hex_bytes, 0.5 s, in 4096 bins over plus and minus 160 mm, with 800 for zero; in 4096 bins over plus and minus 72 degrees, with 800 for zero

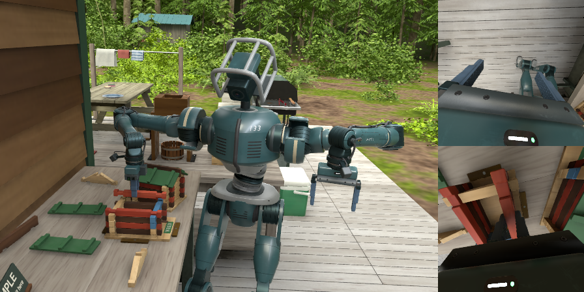R -301 597 1333, 0 100 0, 3 0 100, 18. L 364 484 1048, 0 100 0, -96 0 28, 110. Base. Camera 722, 1 29 96, 100 -4 0

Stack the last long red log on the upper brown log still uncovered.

7F280F877800800800FF3800800800800800800000800800800
